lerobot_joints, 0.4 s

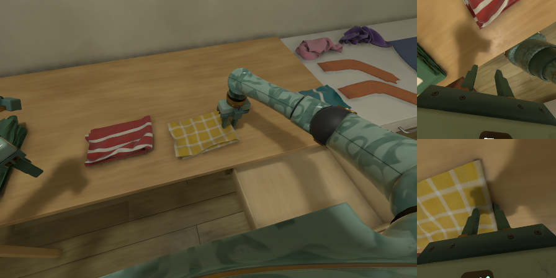R joints 56 25 -58 61 88 -97 53, 549 -218 815, -1 10 -99, 6 -99 -10, 33. L joints 80 69 -81 112 116 -106 31, 418 351 993, 0 1 -100, -71 -71 -1, 39. Torso joints 370. Base. Head -15 56. Camera 122 -19 1395, 54 -14 -83, -26 -97 0
{"right_j1.pos": 55.8, "right_j2.pos": 25.0, "right_j3.pos": -57.9, "right_j4.pos": 60.9, "right_j5.pos": 87.9, "right_j6.pos": -96.7, "right_j7.pos": 52.8, "right_grip.pos": 30, "left_j1.pos": 80.2, "left_j2.pos": 69.4, "left_j3.pos": -81.0, "left_j4.pos": 112.4, "left_j5.pos": 116.2, "left_j6.pos": -105.7, "left_j7.pos": 31.1, "left_grip.pos": 36, "t1.pos": 370.1, "forward.pos": 0.0, "left.pos": 0.0, "turn_left.pos": 0.0, "pan.pos": -15.0, "tilt.pos": 56.0}

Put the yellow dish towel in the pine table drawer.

{"right_j1.pos": 55.4, "right_j2.pos": 24.5, "right_j3.pos": -57.7, "right_j4.pos": 60.9, "right_j5.pos": 88.1, "right_j6.pos": -95.8, "right_j7.pos": 52.4, "right_grip.pos": 18, "left_j1.pos": 80.3, "left_j2.pos": 69.4, "left_j3.pos": -81.0, "left_j4.pos": 112.3, "left_j5.pos": 116.3, "left_j6.pos": -105.8, "left_j7.pos": 31.0, "left_grip.pos": 36, "t1.pos": 369.8, "forward.pos": 0.0, "left.pos": 0.0, "turn_left.pos": 0.0, "pan.pos": -15.0, "tilt.pos": 56.0}
